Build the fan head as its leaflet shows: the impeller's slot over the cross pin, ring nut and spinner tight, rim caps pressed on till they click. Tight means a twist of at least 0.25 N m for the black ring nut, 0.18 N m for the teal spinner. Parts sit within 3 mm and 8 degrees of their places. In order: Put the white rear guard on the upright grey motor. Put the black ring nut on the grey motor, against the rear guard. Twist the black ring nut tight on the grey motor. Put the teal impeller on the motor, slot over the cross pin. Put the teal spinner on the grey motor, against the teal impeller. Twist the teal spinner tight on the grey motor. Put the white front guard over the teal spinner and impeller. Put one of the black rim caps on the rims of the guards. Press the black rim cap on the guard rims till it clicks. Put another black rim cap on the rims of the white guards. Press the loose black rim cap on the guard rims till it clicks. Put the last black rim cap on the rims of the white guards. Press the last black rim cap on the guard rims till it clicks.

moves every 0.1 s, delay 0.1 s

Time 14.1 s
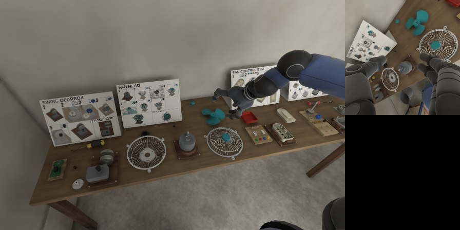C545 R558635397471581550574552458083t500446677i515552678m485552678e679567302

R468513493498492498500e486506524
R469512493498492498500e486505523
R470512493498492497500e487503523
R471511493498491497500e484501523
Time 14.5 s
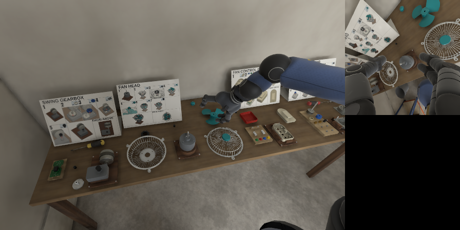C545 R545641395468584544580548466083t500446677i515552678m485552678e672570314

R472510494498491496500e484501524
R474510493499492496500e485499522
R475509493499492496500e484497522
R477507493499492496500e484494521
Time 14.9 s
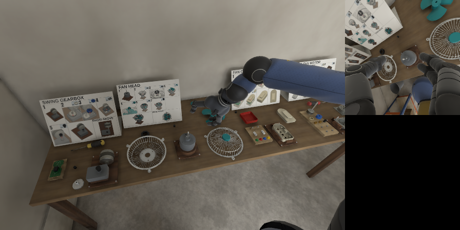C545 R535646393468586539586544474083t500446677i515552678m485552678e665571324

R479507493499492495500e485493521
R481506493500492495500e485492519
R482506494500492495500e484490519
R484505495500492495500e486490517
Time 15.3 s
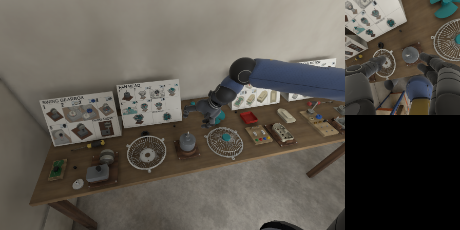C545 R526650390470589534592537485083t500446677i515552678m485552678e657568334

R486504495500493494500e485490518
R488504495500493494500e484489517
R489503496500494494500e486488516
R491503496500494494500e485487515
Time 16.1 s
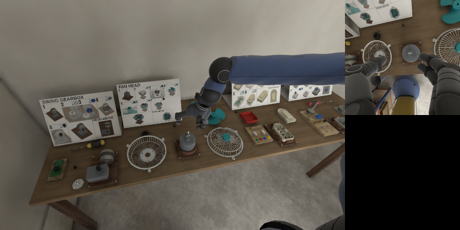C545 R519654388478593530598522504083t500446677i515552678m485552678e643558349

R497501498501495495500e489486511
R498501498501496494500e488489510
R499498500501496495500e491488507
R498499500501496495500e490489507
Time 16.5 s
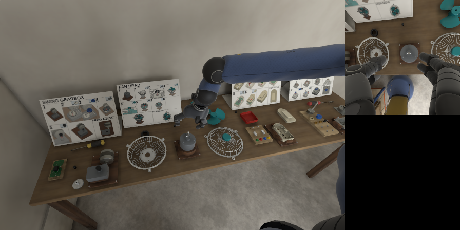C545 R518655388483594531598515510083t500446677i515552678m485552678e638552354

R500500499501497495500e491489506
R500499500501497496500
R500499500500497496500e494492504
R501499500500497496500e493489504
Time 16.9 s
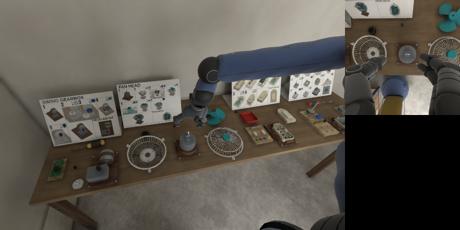C545 R518655388487594531598509515083t500446677i515552678m485552678e633547357

R501498500501498496500
R501500500501498497500e496494502
R500497500501498497500
R501498500
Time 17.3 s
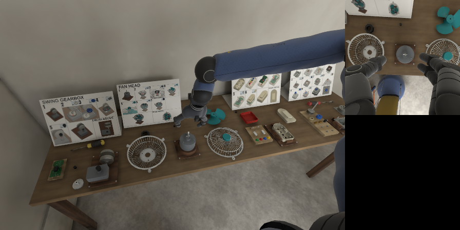C545 R519656389490595531598504519083t500446677i515552678m485552678e630543359

R501499499500499498500e499496500
hold
R499498499501500499500
R500498499501500499500
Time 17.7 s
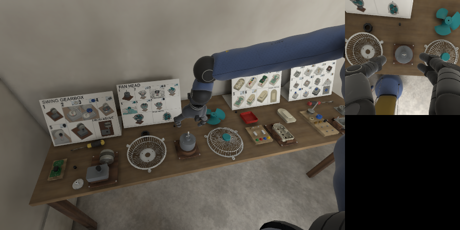C545 R520655389492595531598502520083t500446677i515552678m485552678e628540360

hold
hold
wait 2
R494494494500503501500t500504500i500496500m500496500
R487492488499507503500t500512500i500488500m500488500
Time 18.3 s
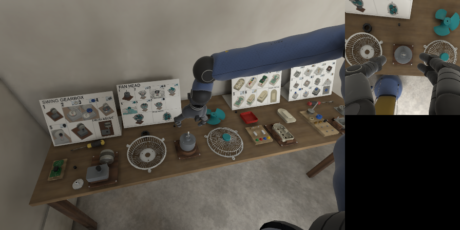C545 R520655389493594532598501520083t500446677i515552678m485552678e628540360

R476504478498515507500t500512500i500488500m500488500
R467521469497523510500t500512500i500488500m500488500e475517516
R463532465496526511500t500512500i500488500m500488500e467524520
R463535466496527511500t500512500i500488500m500488500e466529519
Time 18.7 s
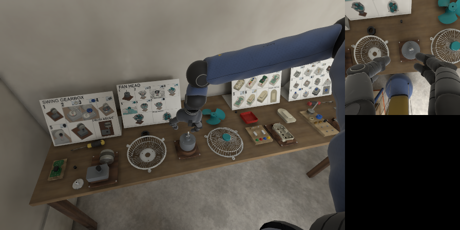C545 R511658381490595531599510500060t500458677i515541678m485541678e620542365

R465537466496527511500t500512500i500488500m500488500e468535516
R466538466496527512500t500507498i500495499m500495499e471539513
R467538467496527513500t500503500i500497500m500497500e475542509
R468539468496526514500t500506498i500496499m500496499e479544505
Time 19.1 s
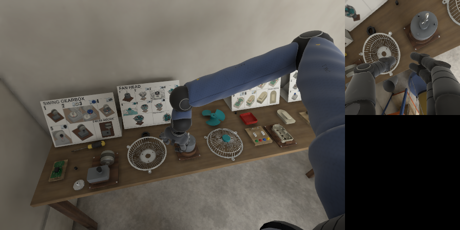C545 R496675368487595530589525461034t500472677i515528678m485528678e604557373

R469535472497524514500t500513496i500490497m500490497e486545501
R472536475498521514500t500502500i500498500m500498500e492547496
R480527483499516511500t500496502i500501501m500501501e500538494
R489518490499509507500
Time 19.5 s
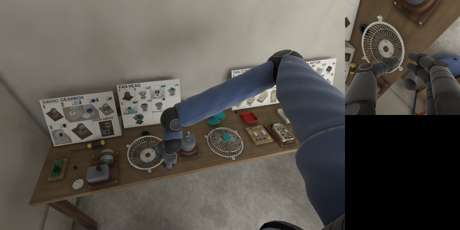C545 R484690356479593531564537432018t500481674i515521676m485521676e594573375

R495508496500504504500
hold
hold
hold
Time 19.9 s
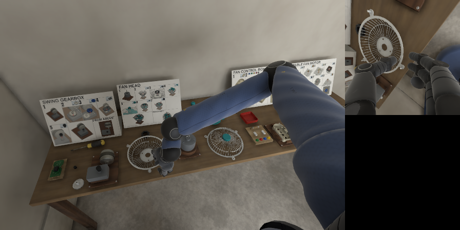C545 R481695354476592532555540427029t500474677i515525678m485525678e594580373

R499499499
hold
R499499499
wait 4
R500499499
hold
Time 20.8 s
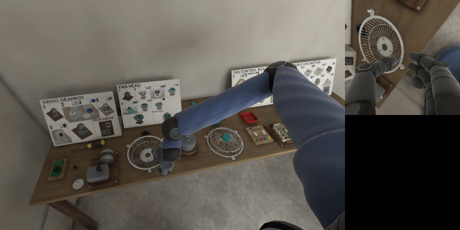C545 R481695354476591532555540427029t500473677i515525678m485525678e595580373

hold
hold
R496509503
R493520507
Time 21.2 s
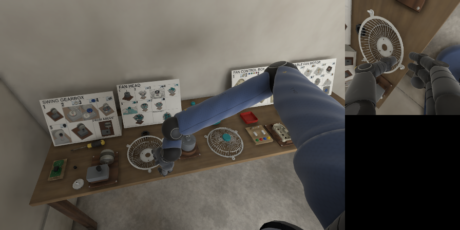C545 R481696355476591532555540427029t500473677i515525678m485525678e595581373

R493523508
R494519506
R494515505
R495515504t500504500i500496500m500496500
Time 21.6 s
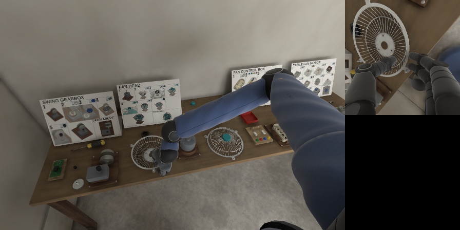C545 R478705358476592532555540427029t500473677i515525678m485525678e594586372

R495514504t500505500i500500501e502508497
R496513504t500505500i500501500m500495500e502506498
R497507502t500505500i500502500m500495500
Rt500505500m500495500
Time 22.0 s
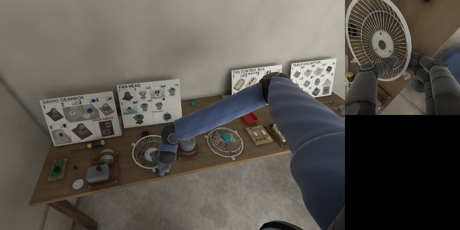C545 R477710360476592532555540427023t500478677i515524678m485521678e593590371

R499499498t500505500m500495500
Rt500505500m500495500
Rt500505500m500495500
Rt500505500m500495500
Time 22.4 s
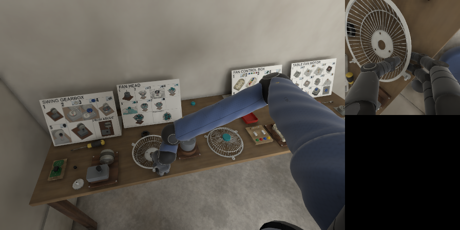C545 R476711360476591532555540427014t500484677i515525678m485516678e594591371

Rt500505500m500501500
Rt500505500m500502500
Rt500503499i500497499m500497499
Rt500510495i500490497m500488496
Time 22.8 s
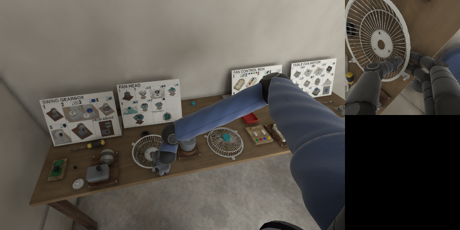C545 R476711360476591532555540427008t500490677i515525678m485515678e594591371

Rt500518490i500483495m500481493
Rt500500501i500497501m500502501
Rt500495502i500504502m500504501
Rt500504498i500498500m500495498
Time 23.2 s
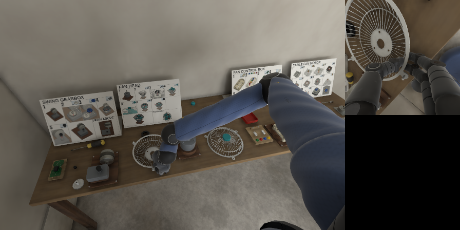C545 R476711360476591532555540427000t500494675i515518677m485510678e594591371

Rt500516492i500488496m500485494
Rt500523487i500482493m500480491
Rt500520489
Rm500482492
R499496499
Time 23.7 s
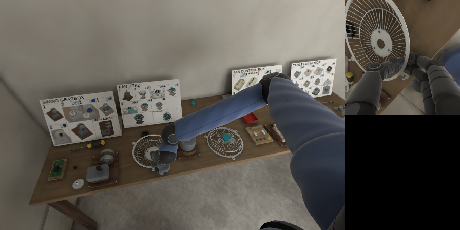C545 R476711360476592532555540427000t500496674i515516677m485509677e594591371

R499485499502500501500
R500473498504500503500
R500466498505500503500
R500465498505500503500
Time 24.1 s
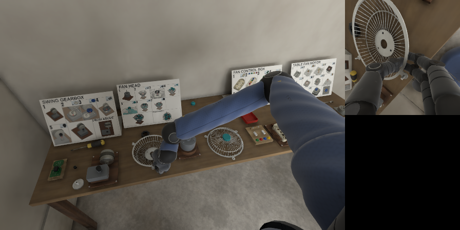C545 R477706360474590534554543428000t500496674i515516677m485509677e595588371

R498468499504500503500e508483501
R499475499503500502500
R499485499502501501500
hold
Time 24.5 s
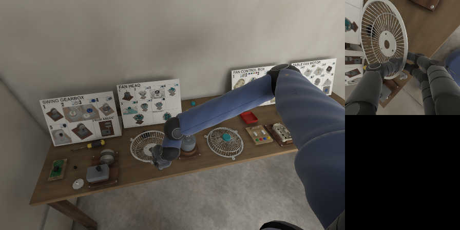C545 R476694361471587539552549430000t500496674i515516677m485509677e597582372

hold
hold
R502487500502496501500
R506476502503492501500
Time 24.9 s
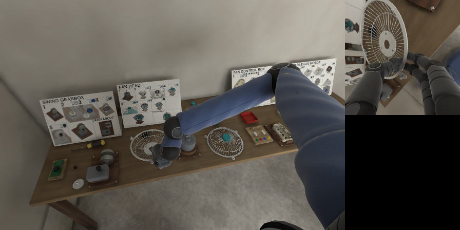C545 R477692360471587540552549430000t500496674i515516677m485509677e597581372

R516467506504488502500
R523464508504485503500e570477472
R530465512505484503500e576473465
R532469514505484503500e576477459
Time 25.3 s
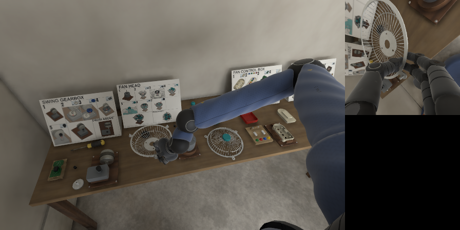C545 R483681363463585538561553441000t500496674i515516677m485509677e615574366

R534474515503484503500e575482453
R538476516502483503500e571483447
R541478518501482502500e565483447
R544479520501482502500e556482448
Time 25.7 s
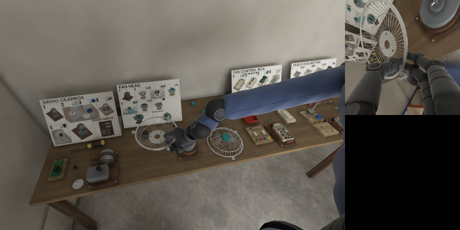C545 R497671369453582532571557459000t500496674i515516677m485509677e642565350

R546482521500482501500
R547484521500481501500
R547487522500481501500
R548491523500481501500m500481491
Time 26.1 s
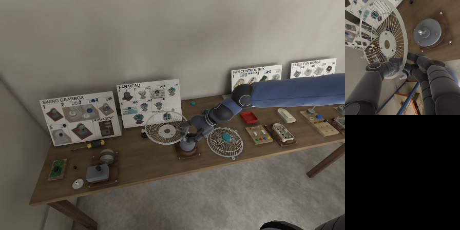C545 R515663378445581520579558479000t500496674i515516677m485509677e661558331

R548495523500481500500e516491479
R548499522500481500500e510492486
R544506520500482500500e505497495
R535519516500485500500e498501504
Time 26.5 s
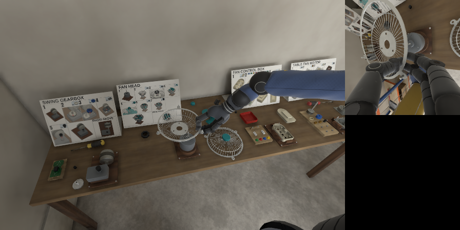C545 R532661386442581506581558498000t500496674i515516677m485509677e668554322

R523528511500489500500e493504511
R510530505500494499500e492509512
R503525500e495511508
R500517498e497508504
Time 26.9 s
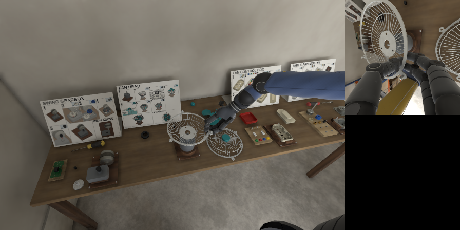C545 R546673392442581494580558514000t500496674i515516677m485509677e666557324

R500508498
R499503498
R499501499
hold
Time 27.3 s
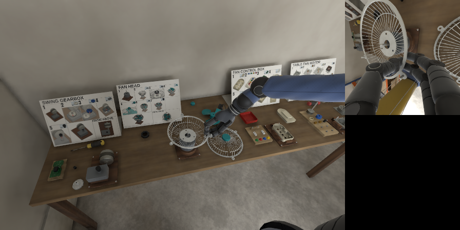C545 R546678391442582494580558515000t500496674i515516677m485509677e665558326

R499498499500500501500
hold
hold
R500504498500500501500
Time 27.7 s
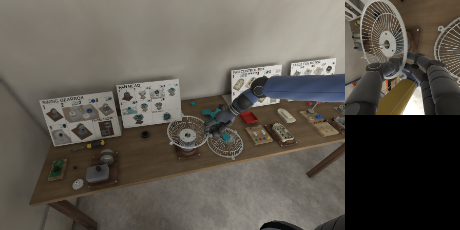C545 R546678391442581494580558515000t500496674i515516677m485509677e665558326

R501509498500501502500
R501510498
R500507498
R499506498500500501500
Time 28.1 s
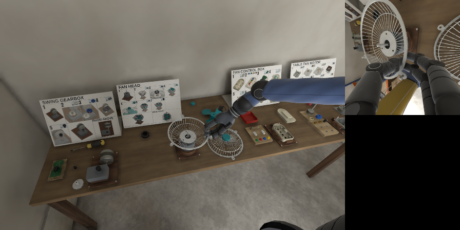C545 R546681391441580494579559514000t500496674i515516677m485509677e665559325

R499506498
R499505499
R499504499
R500504499
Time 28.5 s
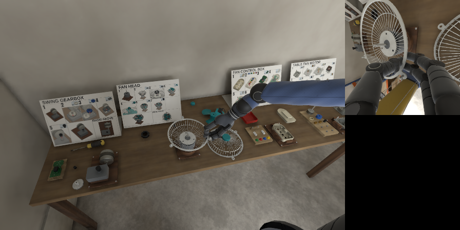C545 R546684391440580494579560514000t500496674i515516677m485509677e664561326

R500504499
R499503499
R499500499
hold
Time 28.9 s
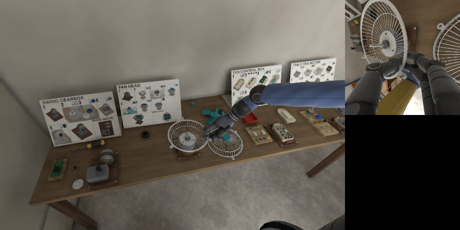C545 R546686391440580494579560514000t500496674i515516677m485509677e664562327

hold
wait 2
R499498498500501500500
hold
Rt500515492i500489496m500485493
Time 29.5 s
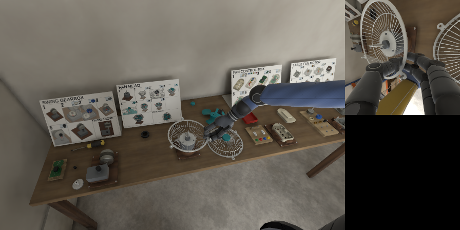C545 R546686391440580494579560513000t500496674i515516677m485509677e664562327

Rt500505498i500496499m500495498
R500498499t500499500i500501500m500501500
Rt500498500i500502500m500502500
Rt500497500i500503500m500503500
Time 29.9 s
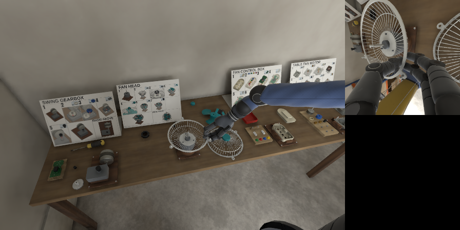C545 R546686391440580495579560513000t500494675i515517677m485510678e664562326

Rt500497500i500504500m500504500
Rt500482500i500513500m500514500
Rt500482501i500512501
Ri500508501
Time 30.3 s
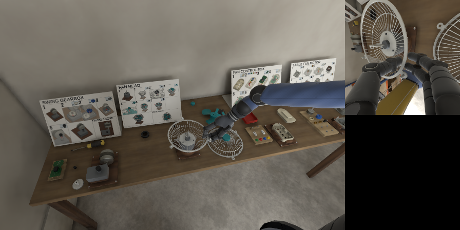C545 R546686391440580495579560513015t500484675i515525677m485518677e664562326

Ri500500501
Ri500496500
Rt500499500i500496500
R501497499t500494500i500503500m500505500
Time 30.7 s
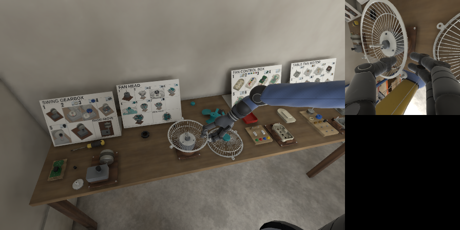C545 R546686391440580495579560513030t500474676i515527678m485525678e664562326

R506489499t500486500i500512500m500514500
R512480500t500479500i500520500m500520500
R514471501502500497500
R511466502503500493500m500510500e506484492
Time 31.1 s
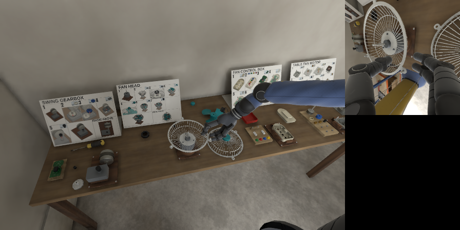C545 R550681391441580495579560513059t500458676i515540678m485540678e666560323

R494470504506501487500e495482509
R476477506509502482500
R463484508511502479500
R459487510512501480500
